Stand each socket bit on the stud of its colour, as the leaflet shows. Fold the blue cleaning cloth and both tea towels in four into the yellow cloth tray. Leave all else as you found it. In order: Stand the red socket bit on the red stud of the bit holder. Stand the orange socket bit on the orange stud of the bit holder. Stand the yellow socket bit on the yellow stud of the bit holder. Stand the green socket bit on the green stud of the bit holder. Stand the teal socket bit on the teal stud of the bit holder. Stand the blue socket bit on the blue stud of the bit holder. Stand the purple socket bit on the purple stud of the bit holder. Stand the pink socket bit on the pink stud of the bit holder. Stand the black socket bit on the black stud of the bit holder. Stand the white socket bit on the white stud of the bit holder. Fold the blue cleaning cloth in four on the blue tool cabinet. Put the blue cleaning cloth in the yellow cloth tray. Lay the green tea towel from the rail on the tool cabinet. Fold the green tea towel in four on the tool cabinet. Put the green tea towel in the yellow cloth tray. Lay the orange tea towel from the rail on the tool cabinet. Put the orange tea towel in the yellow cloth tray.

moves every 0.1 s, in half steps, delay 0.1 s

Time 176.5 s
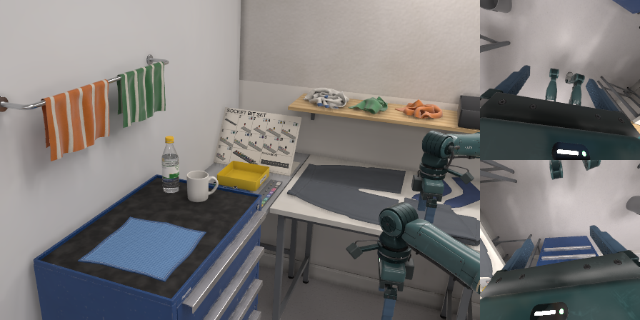C522 R632656544500600500479500402110e694620583 L589671471500600501522499598110e636631414

hold
R500496500 L500496500
R500484500e500484500 L500484500e500484500
R500468500e500466500 L500468500e500466500
R500456500e500458500 L500454500e500458500
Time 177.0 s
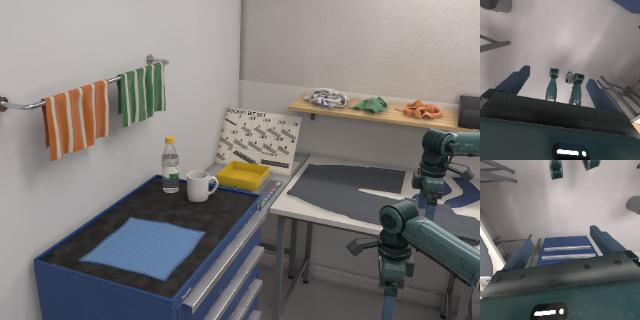C522 R632653544500600500479500402110e694619583 L589668471500600501522499598110e636629414

R500450500e499458498 L500450500e501458502
R500452500e499458498 L500452500e501458502
R500460500e500460500 L500460500e500458500
R500462500e500460500 L500462500e500460500
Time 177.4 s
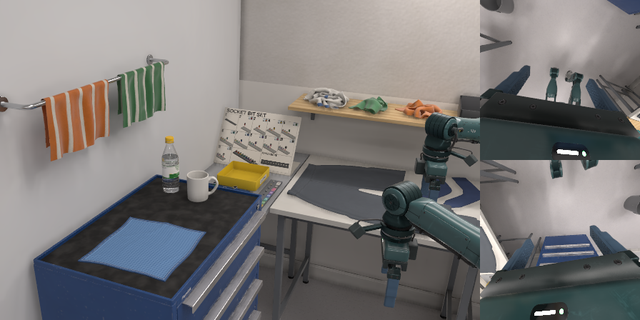C522 R632643544500600500479500402110e694609582 L589657471500600501522499598110e636620414

R500462500e500460500 L500462500e500460500
R500460500e500460500 L500460500e500460500
R500462500e500460500 L500462500e500460500
R500470500e501462502 L500470500e498462496
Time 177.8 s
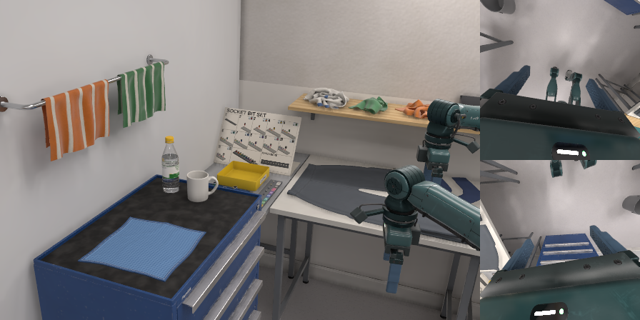C522 R632634544500600500479500402110e694600582 L589648471500600501522499598110e636611414

R500486500e502476504 L500486500e498476496
hold
hold
R500498500
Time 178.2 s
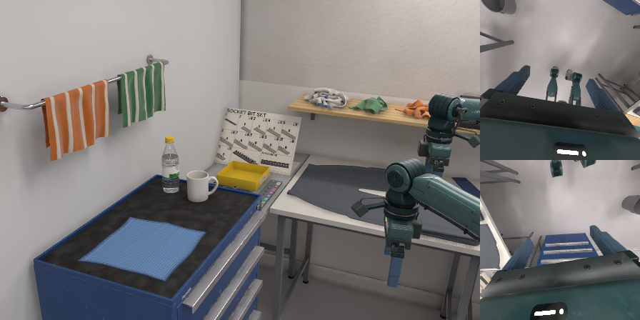C522 R632631544500600500479500402110e694595583 L589646471500600501522499598110e636606414

hold
hold
B502499500
B506496499
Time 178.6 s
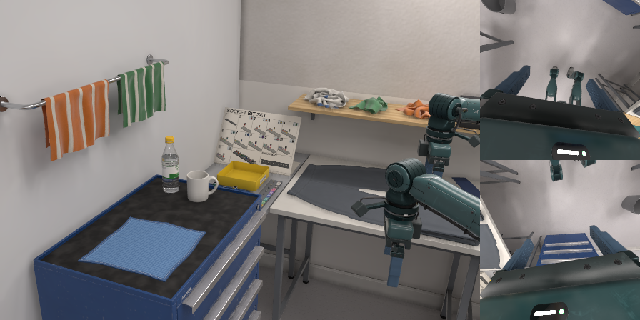C522 R632631544500600500479500402110e694595583 L589646471500600501522499598110e636606414

B511493498
B517489498
B522486498
B527483497
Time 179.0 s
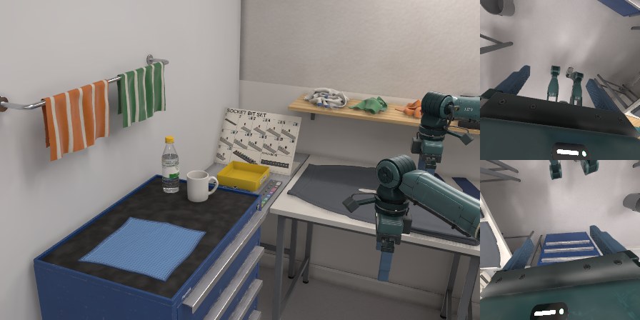C522 R628631549500600500478500402110e690595587 L584646476499600501522499598110e632606418

B531480496
B535477495
B539475495
B543473494
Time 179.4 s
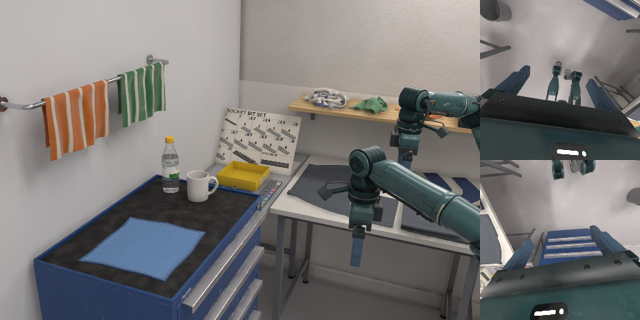C522 R617631562500600500477500403110e680595598 L572646490499600501523499597110e620606430

B546470494
B550468494
B553466493
B555465493
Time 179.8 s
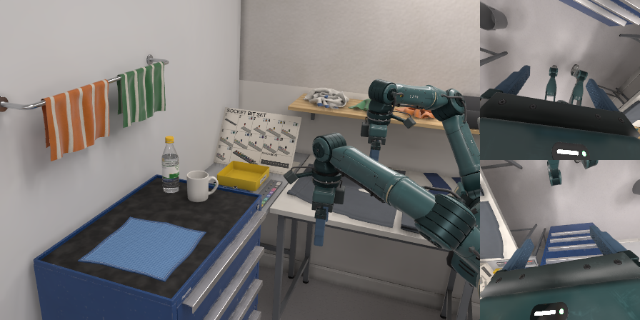C522 R601631582500600500475500403110e665595616 L554646510499600501525499597110e602606449

B556464493
B558463492
B559462492
B560461492
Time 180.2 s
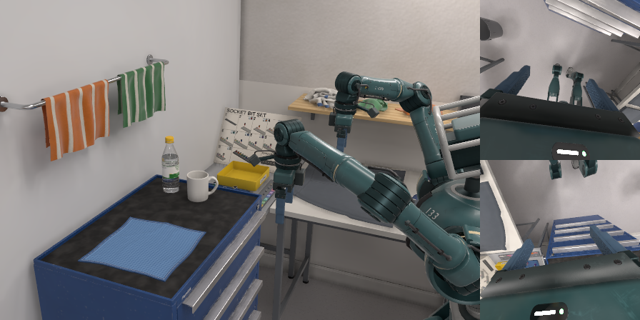C522 R582631606500600500473500404110e648595638 L534646536500600501528499596110e580606473

B560461492
B561461492
B560462493
B559462493
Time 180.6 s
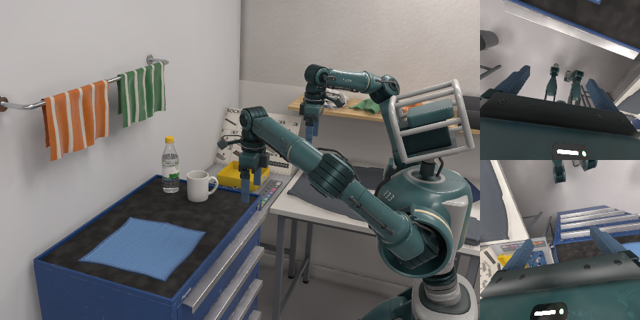C522 R562631632500600500470500404110e629595663 L512646563500600501530499595110e557606499

B557463492
B554465492
B552466493
B550468494
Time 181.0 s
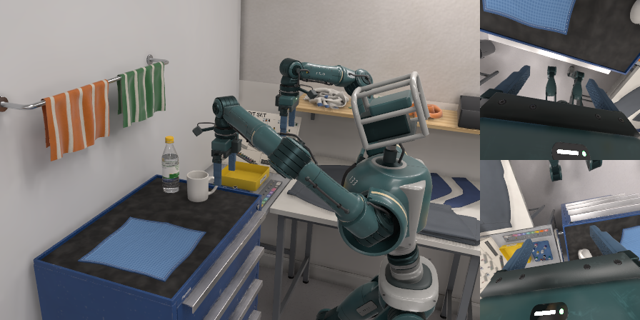C522 R545631657500600500468500405110e612595686 L493646589500600501532499595110e536606524

B547470494
B544472494
B541474495
B536477496
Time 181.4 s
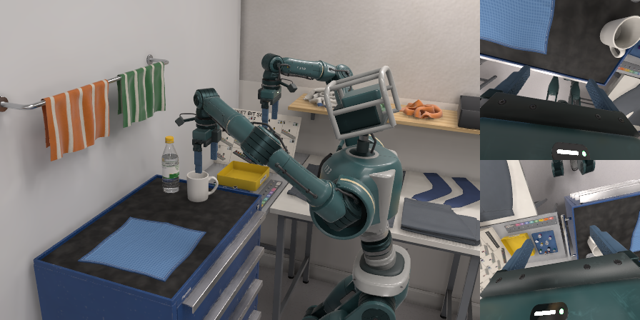C522 R531631677500600500466500406110e598595706 L478646610500600501534499594110e519606545

B532480496
B527483496
B523485497
B518488498
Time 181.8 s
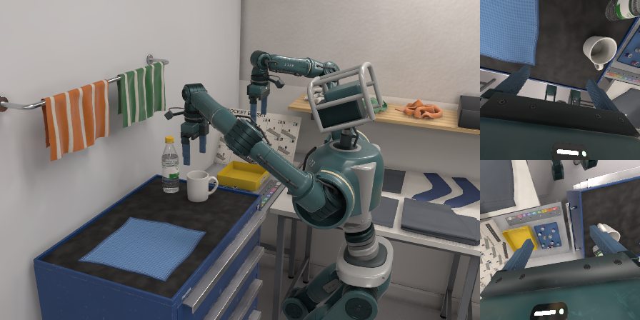C522 R521631691500600500465500406110e589595720 L468646624500600501535499594110e508606560

B513492498
B507496499
hold
hold
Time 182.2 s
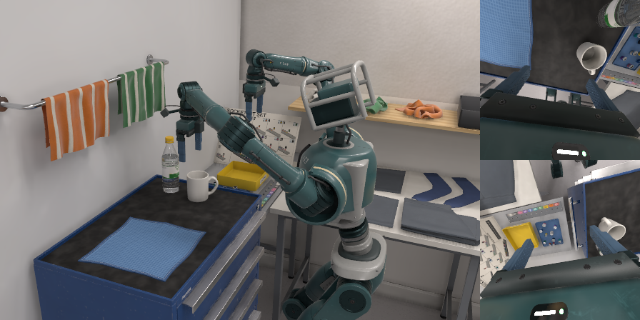C522 R518631696500600500465500406110e585595725 L465646630500600501535499594110e503606566

hold
hold
hold
B500500505
B500500519
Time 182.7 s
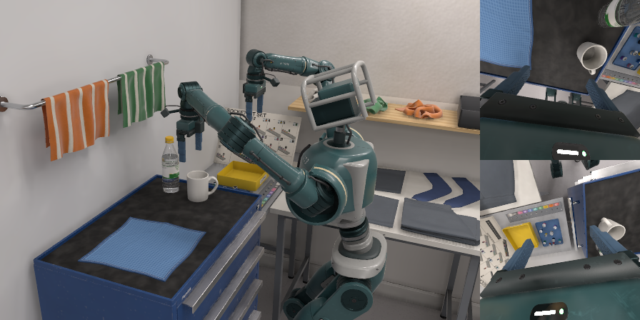C522 R518631695500600500465500406110e585595725 L465646629500600501535499594110e503606566

B500500537
B500500551
B500500559
B500500561
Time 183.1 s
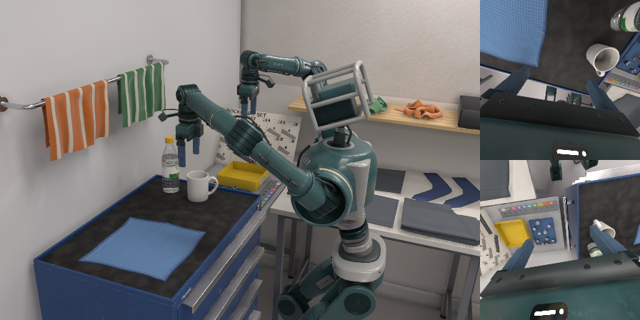C522 R512631687500600500475500403110e575595724 L465646616500600501526499597110e509606557

B500500557
B500500546
B500500530
B500500513
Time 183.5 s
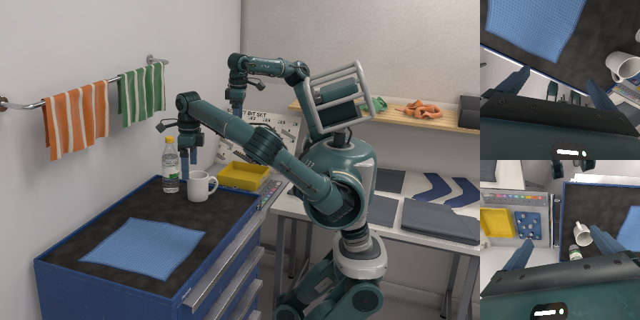C522 R502631672500600500491500400110e558595719 L468646594499600501509499600110e522606544

hold
hold
hold
hold
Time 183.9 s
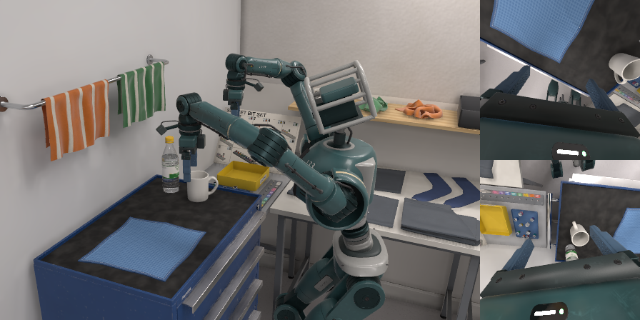C522 R501631671500600500494500400110e556595718 L468646592499600501507499600110e524606542

R502508508500508500500
R506516520500516500495e503514523
R508526532500526500500e504524537
R510534540500532500496e507528542
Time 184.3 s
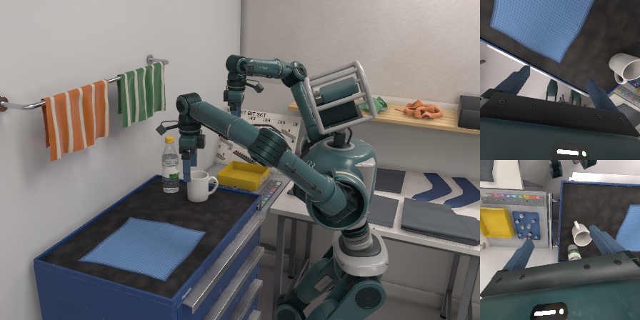C522 R501633672500600500488500401105e556596721 L468646592499600501507499600110e524606542

R511534542500534500500e513526541
R511534542500536500496e513528541
R511534542500536500500e508532541
R510536540500536500497e508536541
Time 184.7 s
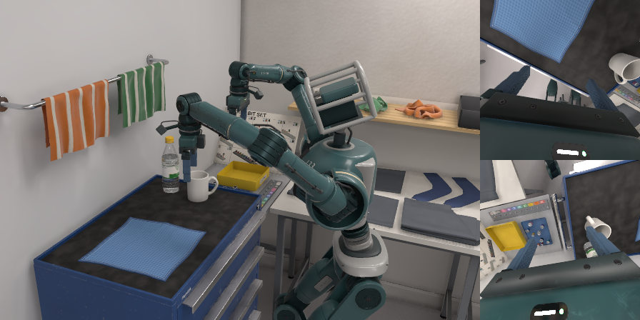C522 R504641681500600500462500407097e558602730 L468646592499600501507499600110e524606542

R508536541500536500500e513534536
R511534542500536500496e516534534
R511534542500534500500e517532532
R511536542502534499496e517536532
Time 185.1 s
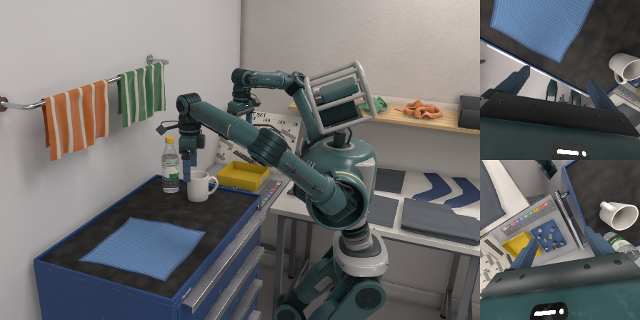C522 R506648690499600500438499421090e561610739 L468646592499600501507499600110e524606542

R511536542502536499500e516536530
R511536542500536500497e517540532
R511534542500536500500e515548533
R509536543500536500496e515550528
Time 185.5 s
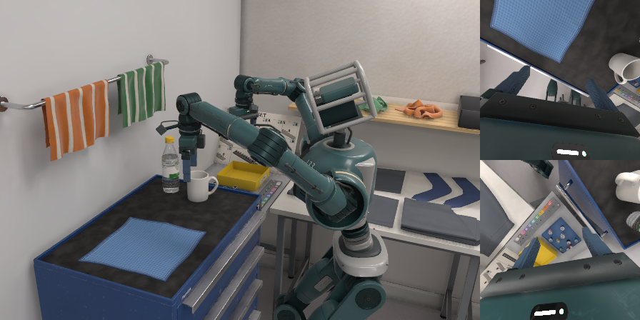C522 R508656700500600500419500441083e565618746 L468646592499600501507499600110e524606542

R509536543500536500500
R511534542500534500497
R511534542500534500500
R511536542502536499496
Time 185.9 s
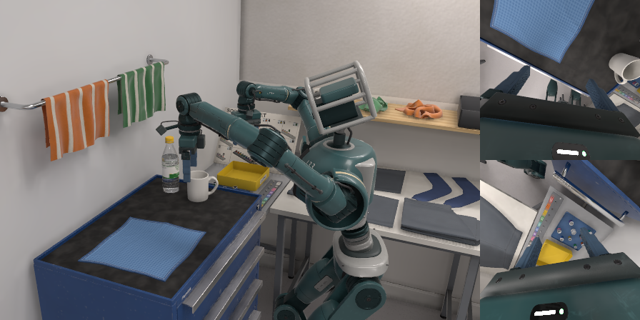C522 R511664709500600500406499466076e570629752 L468646592499600501507499600110e524606542

R510536540502536499500
R510534540500534500500
R509528534500528500500
R506518524500520500500
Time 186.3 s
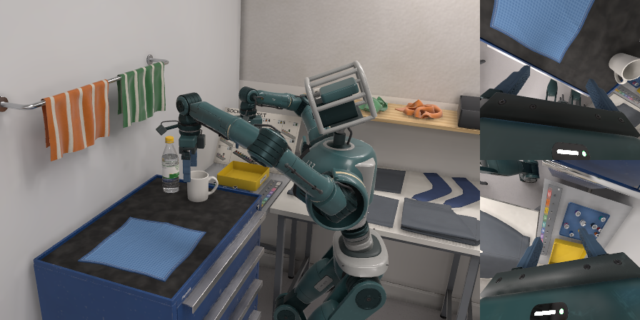C522 R513672718500600500400500492072e575638755 L468646592499600501507499600110e524606542

R501510511500510500500
R501504502500502500497
R500500500500500500497
hold
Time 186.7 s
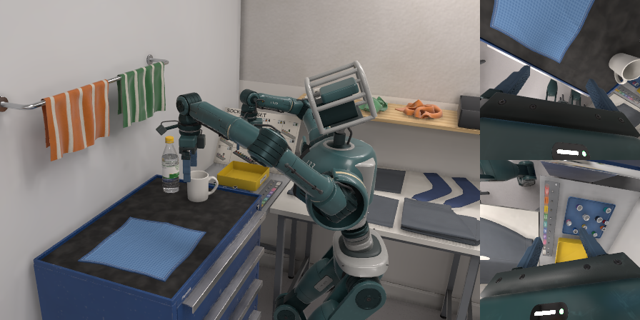C522 R514675721500600500400500501069e577641756 L468646592499600501507499600110e524606542

hold
hold
R496504502500506500500
R494510506500516500500
R491516509500524500500
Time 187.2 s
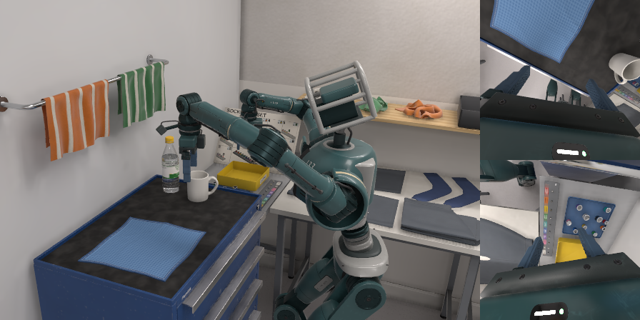C522 R513675722500600500400500503069e577641756 L468646592499600501507499600110e524606542

R490520510500530500497
R490522510500534500500
R487520509500534500500
R487520509500534500500
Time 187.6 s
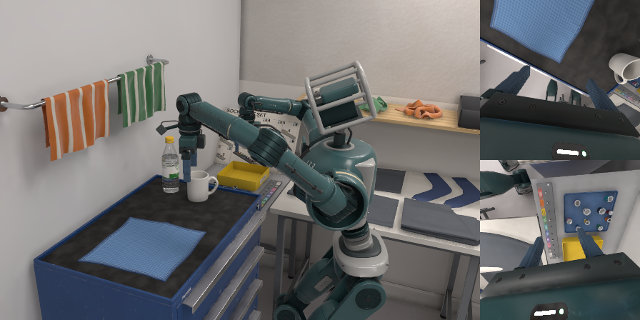C522 R511679724500600500403500525066e576642756 L468646592499600501507499600110e524606542

R488520511500534500497
R488522511501534502500
R490522510500532500500
R490520510500532500500
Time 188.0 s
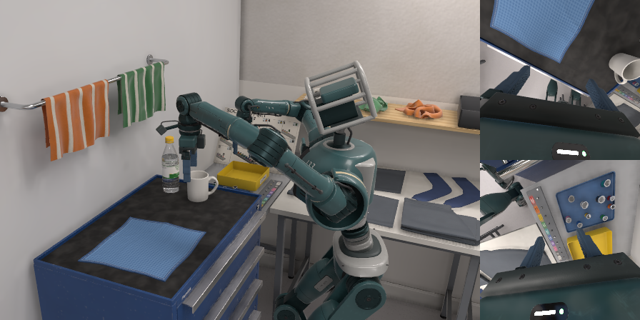C522 R508684726500600500413500550063e576643756 L468646592499600501507499600110e524606542

R488520511500534500496
R488522511500534500500
R487522509500534500500
R488522511500534500500
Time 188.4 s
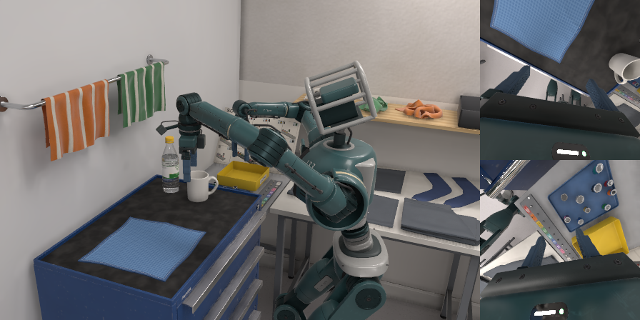C522 R506689728500600500429500570059e575644756 L468646592499600501507499600110e524606542

R488520511501534502497e494512501
R488520511501534502500
R488522511500534500500
R488520511500532500500
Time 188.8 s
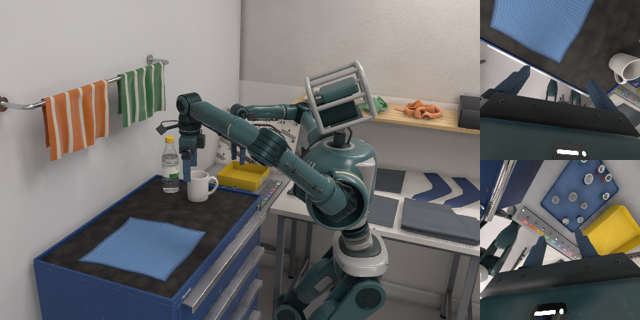C522 R503694731500600500450500587056e573645757 L468646592499600501507499600110e524606542

R489520508500532500497
R490522510500534500500
R488522511500534500500
R488522511500534500500
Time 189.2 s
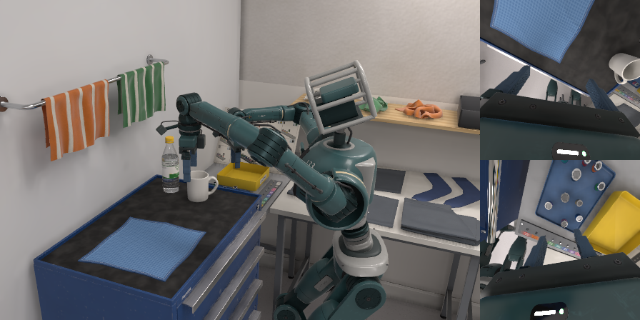C522 R501698733500600500474500596053e572645756 L468646592499600501507499600110e524606542

R487520509501532502497
R490516507501526502500
R494510506500518500500
R497506504500510500500
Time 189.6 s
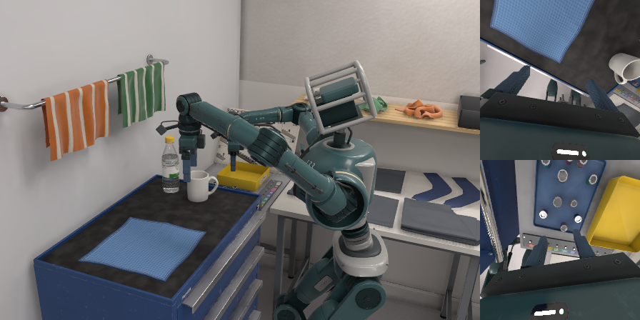C522 R498703735500600500497500600050e570646756 L468646592499600501507499600110e524606542

hold
hold
hold
R492502502500506500500
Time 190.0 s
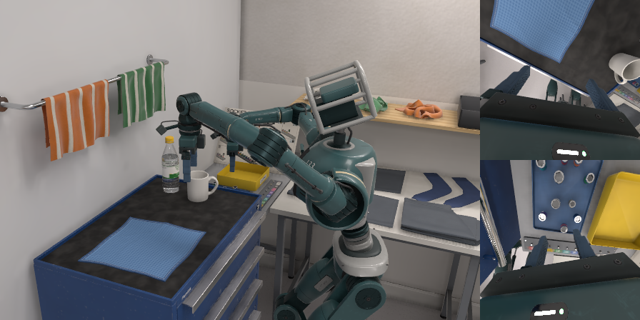C522 R498703736500600500502500600050e570646756 L468646592499600501507499600110e524606542

R484506504500514500497
R477510508500522500500
R472512511500530500500
R470512512500534500500e474502494
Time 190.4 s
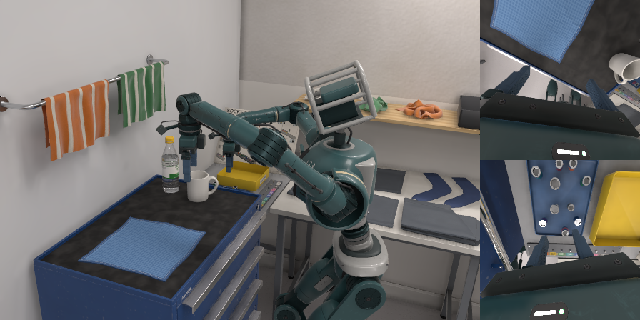C522 R494705737500600500515500599047e567645755 L468646592499600501507499600110e524606542

R470512512500532500496e473498492
R470512512500532500500e473498492
R469510510500534500500e472496490
R469514510500534500500
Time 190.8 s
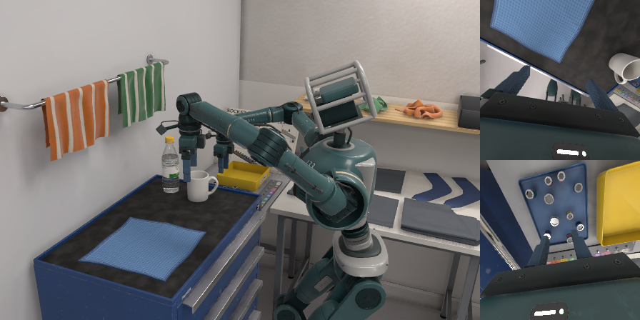C522 R487708740500600500540500592043e561644754 L468646592499600501507499600110e524606542

R470514512500532500496
R470512512500532500500
R468512513501532502500
R468512513501532502500
